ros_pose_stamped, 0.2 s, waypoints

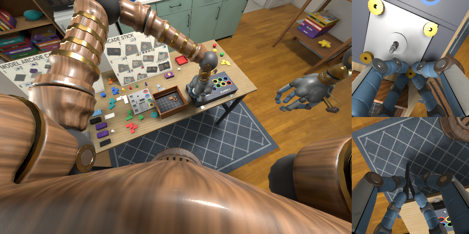R 448 -524 999, 0 0 -100, 55 84 0, 30, tips 0 -25 178, 25 0 179, 0 25 179, -24 0 178. L 540 -102 871, 4 -1 -100, 9 -100 2, 16, tips 0 18 177, 18 0 177, 1 -18 177, -18 0 177. Base. Camera 84 -7 1523, 41 5 -91, 11 -99 -1
right_pose: {position: {x: 0.4478, y: -0.5241, z: 0.9988}, orientation: {x: 0.285, y: 0.958, z: 0.001, w: 0.002}}
right_gripper: {position: 0.0304}
right_thumb: {thumb_x: 0.0000, thumb_y: -0.0247, thumb_z: 0.1785}
right_index: {index_x: 0.0250, index_y: -0.0001, index_z: 0.1785}
right_middle: {middle_x: 0.0003, middle_y: 0.0252, middle_z: 0.1790}
right_ring: {ring_x: -0.0245, ring_y: -0.0002, ring_z: 0.1782}
left_pose: {position: {x: 0.5398, y: -0.1023, z: 0.8709}, orientation: {x: 0.999, y: 0.047, z: 0.020, w: 0.008}}
left_gripper: {position: 0.0160}
left_thumb: {thumb_x: 0.0000, thumb_y: 0.0175, thumb_z: 0.1774}
left_index: {index_x: 0.0175, index_y: 0.0000, index_z: 0.1773}
left_middle: {middle_x: 0.0007, middle_y: -0.0180, middle_z: 0.1769}
left_ring: {ring_x: -0.0180, ring_y: -0.0003, ring_z: 0.1773}
base: {forward: 0.0000, left: 0.0000, turn_left: 0.000}

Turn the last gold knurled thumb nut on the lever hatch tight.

right_pose: {position: {x: 0.4480, y: -0.5239, z: 0.9989}, orientation: {x: 0.286, y: 0.958, z: 0.002, w: 0.002}}
right_gripper: {position: 0.0303}
right_thumb: {thumb_x: 0.0000, thumb_y: -0.0248, thumb_z: 0.1785}
right_index: {index_x: 0.0251, index_y: -0.0001, index_z: 0.1785}
right_middle: {middle_x: 0.0004, middle_y: 0.0253, middle_z: 0.1788}
right_ring: {ring_x: -0.0244, ring_y: 0.0002, ring_z: 0.1781}
left_pose: {position: {x: 0.5409, y: -0.1020, z: 0.8717}, orientation: {x: 0.998, y: 0.053, z: 0.021, w: 0.008}}
left_gripper: {position: 0.0013}
left_thumb: {thumb_x: 0.0000, thumb_y: 0.0150, thumb_z: 0.1764}
left_index: {index_x: 0.0145, index_y: 0.0000, index_z: 0.1758}
left_middle: {middle_x: 0.0007, middle_y: -0.0150, middle_z: 0.1759}
left_ring: {ring_x: -0.0145, ring_y: -0.0003, ring_z: 0.1758}
base: {forward: -0.0001, left: -0.0001, turn_left: 0.000}
